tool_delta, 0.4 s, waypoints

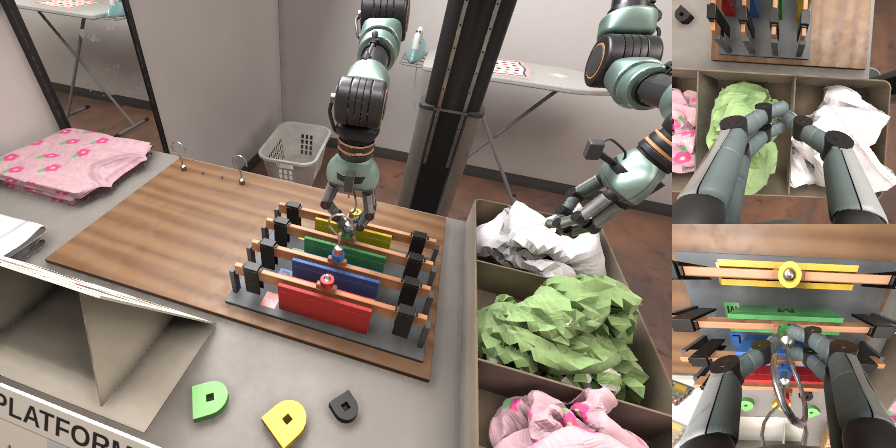R 49 431 518, 0 100 0, 98 0 -20, 4, tips 0 -11 145, 12 11 146, -12 10 146. L 394 350 446, -40 91 11, 28 1 96, 0, tips 0 6 144, 12 -3 146, -12 -3 146. Base. Camera 1397, 4 64 76, 100 -6 0

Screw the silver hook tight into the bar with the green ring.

R502502500500500605496t500517492i500486494m500489495 L501500500499500499500t500500500i500500500m500500500 B500501499
